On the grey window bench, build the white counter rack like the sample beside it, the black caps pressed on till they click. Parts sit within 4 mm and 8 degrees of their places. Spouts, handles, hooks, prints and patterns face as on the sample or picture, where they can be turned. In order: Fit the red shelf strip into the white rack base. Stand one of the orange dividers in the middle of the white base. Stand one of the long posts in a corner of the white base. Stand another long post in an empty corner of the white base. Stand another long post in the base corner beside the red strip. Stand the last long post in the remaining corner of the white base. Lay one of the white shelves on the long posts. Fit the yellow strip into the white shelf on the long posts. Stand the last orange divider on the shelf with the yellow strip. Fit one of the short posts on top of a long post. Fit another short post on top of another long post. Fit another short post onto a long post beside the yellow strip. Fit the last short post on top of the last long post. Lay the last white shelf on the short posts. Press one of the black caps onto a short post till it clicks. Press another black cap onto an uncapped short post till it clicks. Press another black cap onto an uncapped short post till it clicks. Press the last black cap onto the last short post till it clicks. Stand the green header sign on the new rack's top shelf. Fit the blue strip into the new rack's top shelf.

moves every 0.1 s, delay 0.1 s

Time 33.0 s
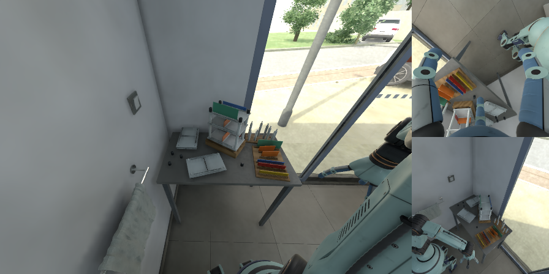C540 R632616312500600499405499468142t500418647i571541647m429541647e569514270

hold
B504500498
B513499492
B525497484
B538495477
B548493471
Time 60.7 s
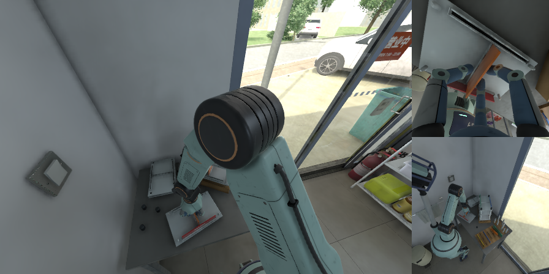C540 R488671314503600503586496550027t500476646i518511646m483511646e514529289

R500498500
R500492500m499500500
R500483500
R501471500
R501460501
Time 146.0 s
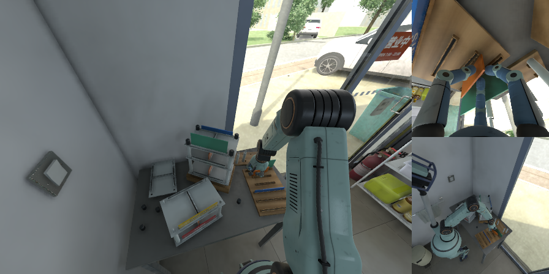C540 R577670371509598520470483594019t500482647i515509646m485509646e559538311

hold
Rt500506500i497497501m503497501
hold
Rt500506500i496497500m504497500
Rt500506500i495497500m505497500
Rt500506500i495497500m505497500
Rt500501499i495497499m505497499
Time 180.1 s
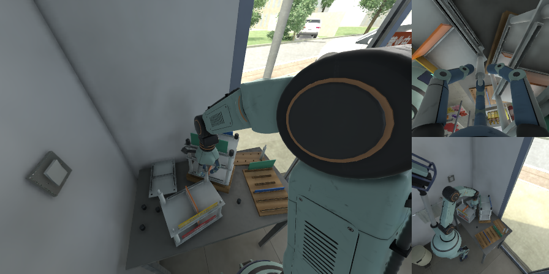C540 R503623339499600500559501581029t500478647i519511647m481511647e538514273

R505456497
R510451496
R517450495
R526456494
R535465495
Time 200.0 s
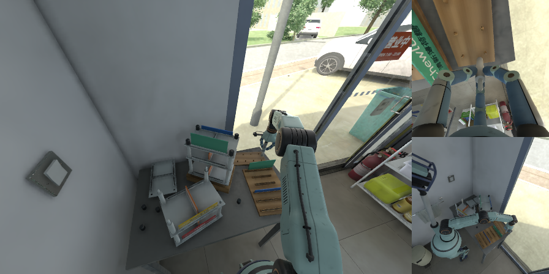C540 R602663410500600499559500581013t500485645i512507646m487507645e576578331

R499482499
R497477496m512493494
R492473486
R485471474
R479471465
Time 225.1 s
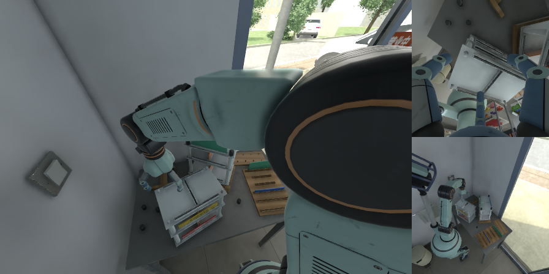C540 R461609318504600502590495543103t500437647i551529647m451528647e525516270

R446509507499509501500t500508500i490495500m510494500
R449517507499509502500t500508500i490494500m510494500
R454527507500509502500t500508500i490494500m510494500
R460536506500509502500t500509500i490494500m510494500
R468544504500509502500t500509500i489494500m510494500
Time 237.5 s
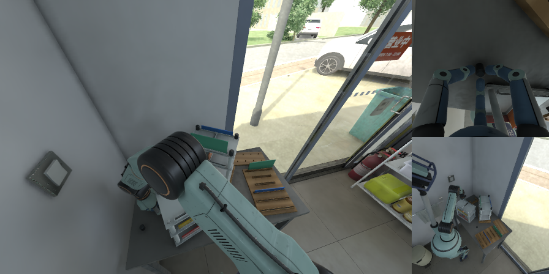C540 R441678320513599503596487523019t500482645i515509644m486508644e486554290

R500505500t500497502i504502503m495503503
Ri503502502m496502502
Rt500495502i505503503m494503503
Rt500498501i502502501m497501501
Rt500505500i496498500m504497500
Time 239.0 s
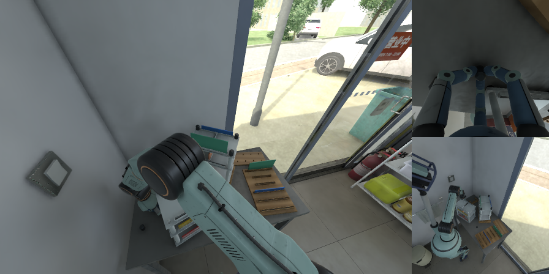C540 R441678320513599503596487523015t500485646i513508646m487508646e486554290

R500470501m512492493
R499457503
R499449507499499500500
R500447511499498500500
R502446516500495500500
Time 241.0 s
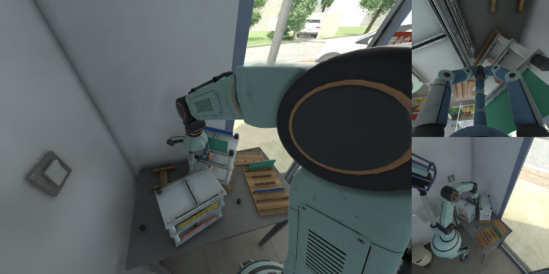C540 R498610342503600508530492595015t500484646i513508646m486507646e538513270

R521505487
R508507494
R502506499
hold
hold
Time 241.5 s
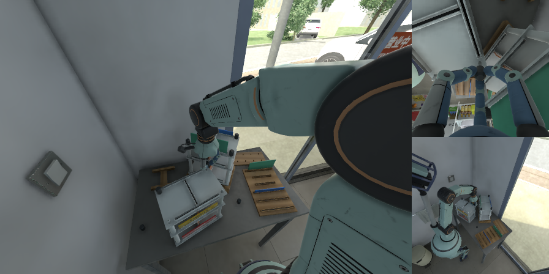C540 R504613338503600507528492596015t500484646i513508646m486507646e541512267

hold
R499502501t500517491i482487488m520488488
R498505501499500499500t500523486i474483481m527484480
R498507501i474483480
R499508501499500500500t500524486
R500509500
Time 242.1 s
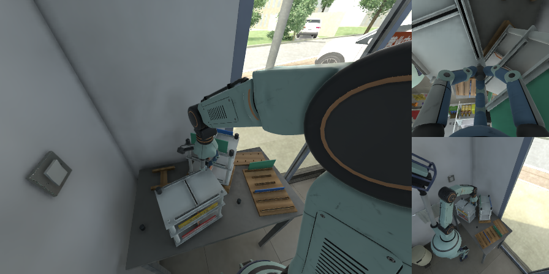C540 R503615339504600506528493596013t500485646i513507645m487507646e540513268

R500510500m526483480
R500512500
R500513500
R500511500
R500512500
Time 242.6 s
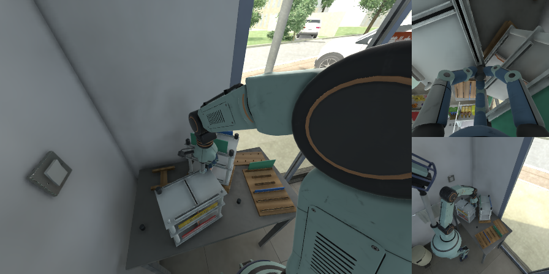C540 R503620339503600506528493596013t500485646i512508645m488507645e538514271

Rt500523487i474484481m527485480
hold
R500505500
R500501500
R500501500
hold
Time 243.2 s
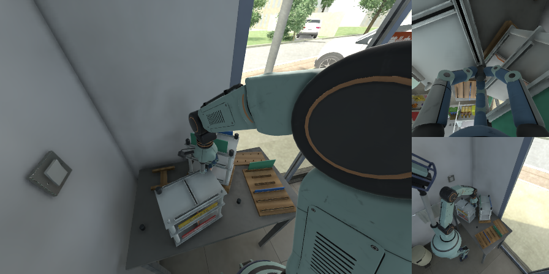C540 R503620339504600506528494596013t500485646i512508645m488508645e538514271

hold
R500500500
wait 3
Rt500514493i483489489m517490489
R500501500t500502499i497498499m503498499
Rt500498500i501501500m499501500
Rt500496500i503502500m497502500
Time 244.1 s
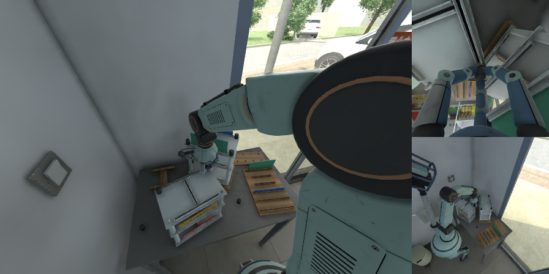C540 R503620339504600506528494596016t500484646i513509646m486508646e538514271

Rt500493500i506503500m494503500
Rt500492500i507503500m493504500
Rt500495501
Ri503501501
R500498501m499500501
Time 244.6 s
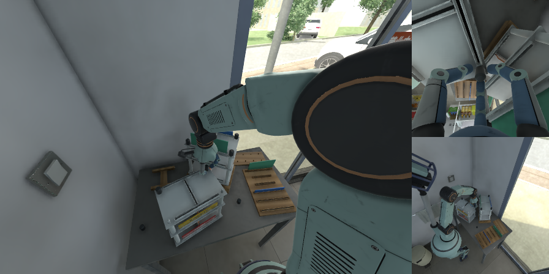C540 R503620339504600506528494596032t500476647i520512646m479512646e538514271

R500491501
R499483501
R497474502
R491470505
R482475510
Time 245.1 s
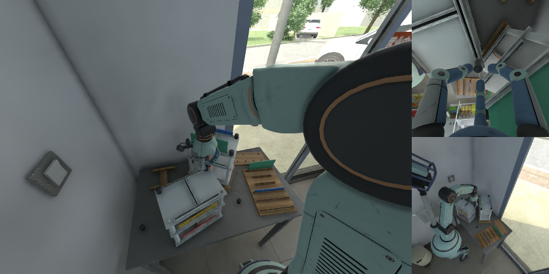C540 R501609340504600506528493596032t500476647i521512647m479512647e540513268

R471484512500499500500
R459494510500498500500
R451503505500496500500
R448510498500492500500
R449514491500488501500
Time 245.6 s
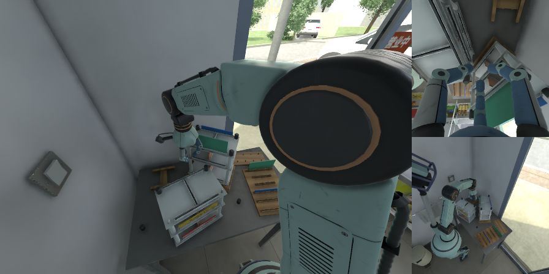C540 R479607344504600506522493597032t500476647i521512647m479512647e529518277

R451517486499483501500
R454519482499480501500
R456521479499479501500
R458523475498478501500
R460525472498478501500
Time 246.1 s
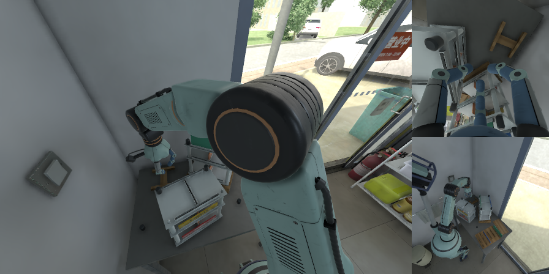C540 R454618334502600504485496599032t500476647i521512647m479512647e516524280

R463526471499478501500
R466527469499478501500
R470530467498478500500
R474533466498478500500
R477536466499478500500
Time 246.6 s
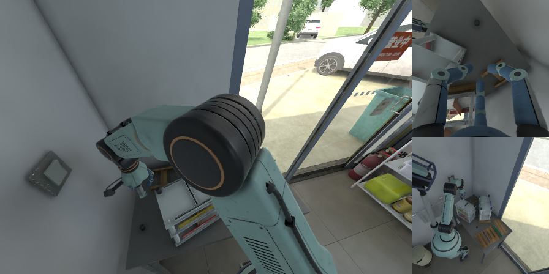C540 R436634316501600502446499584032t500476647i521512647m479512647e503530279

R482539469499479500500
R487543472499481500500
R492547476499484500500
R495548481499488500500
R498547488499492500500
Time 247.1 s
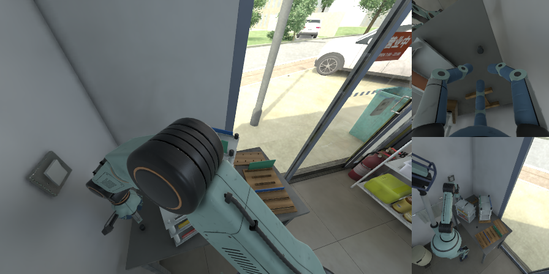C540 R429658302501600501422501562032t500476647i521512647m479512647e491540278

R499542493500496501500
R500530497
R500516499
R500506500
hold
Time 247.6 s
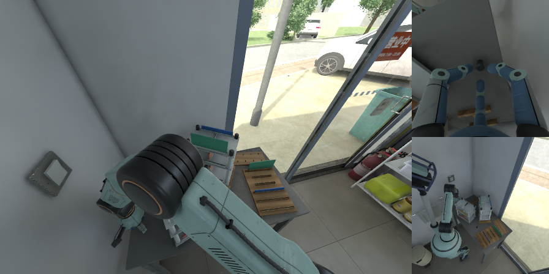C540 R429672300500600501419500559032t500476647i521512647m479512647e485547280

hold
R501503500
R501507501
R500513501499500499500
R500516500
R500514500
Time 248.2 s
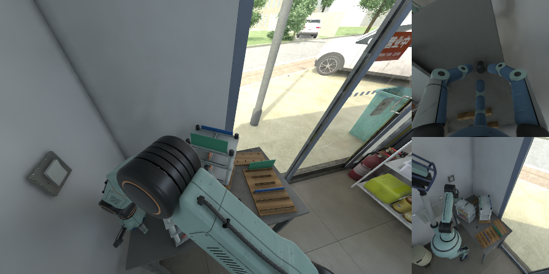C540 R429676300501600500420501559032t500476647i521512647m479512647e483550281

R500509500
R500505500
hold
hold
hold
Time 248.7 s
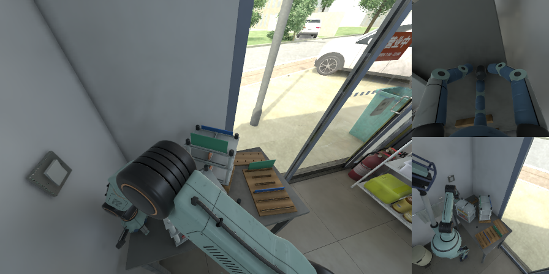C540 R429679301501600500419501559032t500476647i521512647m479512647e482552282

Rt500506500i496497500m505497500
hold
Rt500506500i495497500m505497500
Rt500506500i495497500m505497500
Rt500505500i495497500m505497500
Rt500506500i495497500m505497500
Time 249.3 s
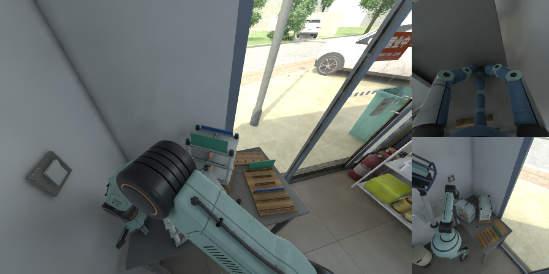C540 R429679301501600500419501559018t500484647i515509647m485509647e482552282

Rt500503499i496498498m504498498
Rt500507496i491495495m509495494
Rt500510494i486492492m514492491
Rt500511494i486492492m515491491
R500497500
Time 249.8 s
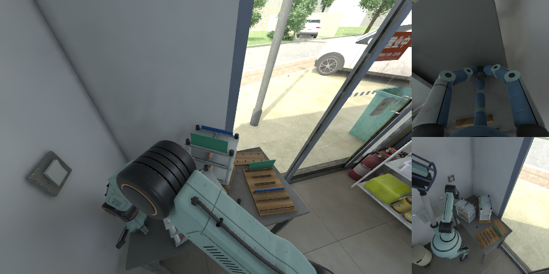C540 R429679300501600500419501559015t500486646i514508647m486508647e482552282

R500490500
R501479499i487493492
R503467499
R506457498
R511452497
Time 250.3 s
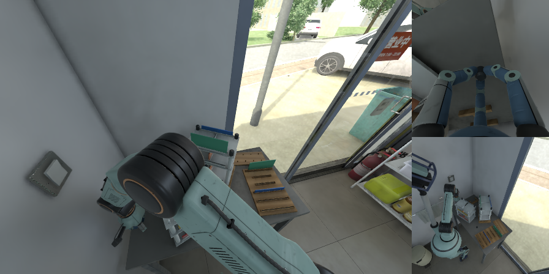C540 R430665300501600500419501559014t500486646i514507646m486508647e488543279

R515451496
R518452495
R521453494500500500500
R523455493
R526455492
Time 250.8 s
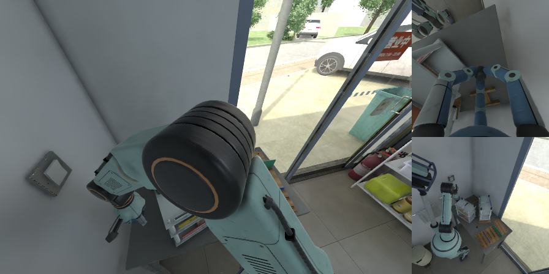C540 R441639297500600500419500559014t500486646i514507646m486508647e506526272

R528456492
R530459492i487494493m514492492
R532461491
R535464490
R538469489
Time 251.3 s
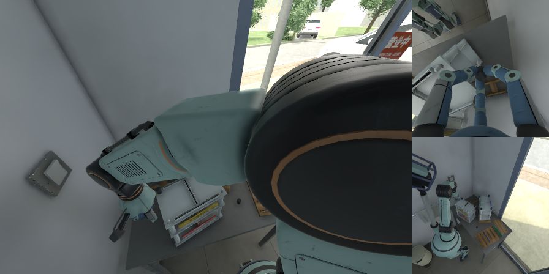C540 R458617292500600500419500559014t500486646i513508646m486508647e529514263

R537477489
R532487491
R522497494
R511505497
R503506499
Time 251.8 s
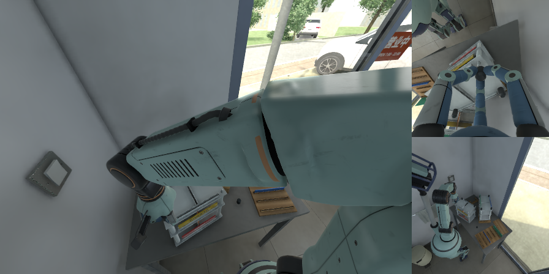C540 R473612287500600500419500559014t500486646i513508646m486508647e543510257

hold
hold
hold
R500504500t500516491i480490488m522487486
R500507500500500499500t500522486i472486480m529483478
R500508500t500522486i472485480m529483477
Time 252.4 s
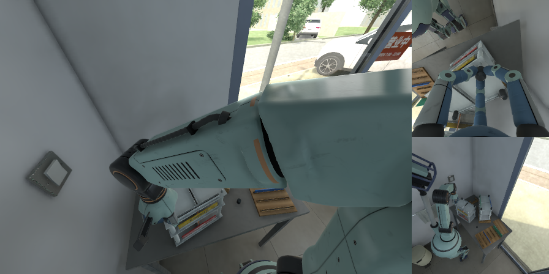C540 R473614287501600500419501559014t500486646i513508646m486508646e542510258

R500508500m530482477
R501510500
R500511500t500521488
R500512500
R500513500
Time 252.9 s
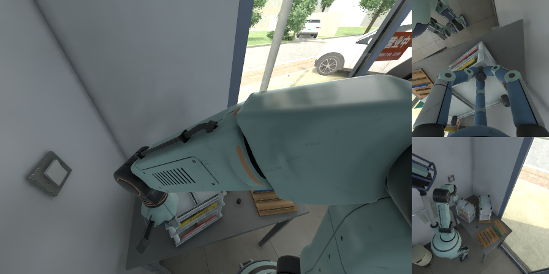C540 R473619287502600500419501559013t500487645i513508646m486508646e539511259

R500511500
R500512500t500521487i473484480m529483478
R500512500
R500511500
R500505500
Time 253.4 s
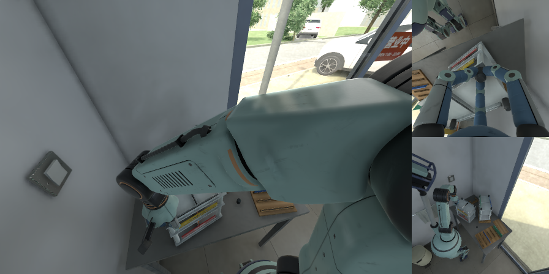C540 R472621287501600500420501559013t500487645i513506645m486508645e538511259

R501501500
R500501500499500500500
R500501500
hold
hold
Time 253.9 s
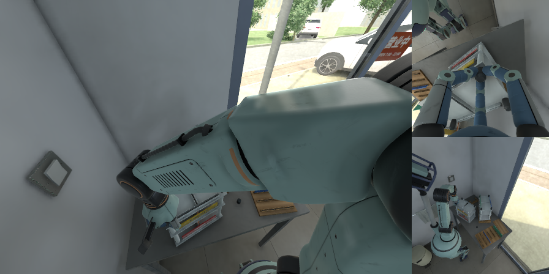C540 R473620287501600500420501559013t500487645i513506645m486508646e539511259

R500500500
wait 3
Rt500514493i482491489m519489489
R500501500t500502499i497498499m504498499
Rt500498500i501501500m499501500
Rt500496500i503502500m497502500
Rt500493500i506504500m494503500
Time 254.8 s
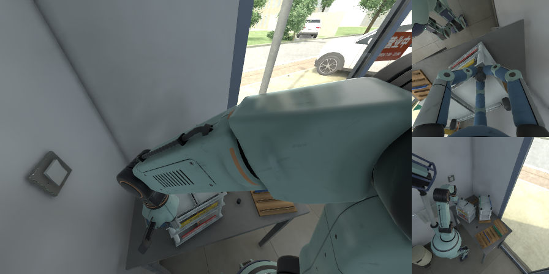C540 R473620287501600500420501559018t500484646i515507645m484509646e539511259

Rt500492500i507505500m493504500
Rt500494501i505504501m495503500
Rm498501500
R500497500
R500491500
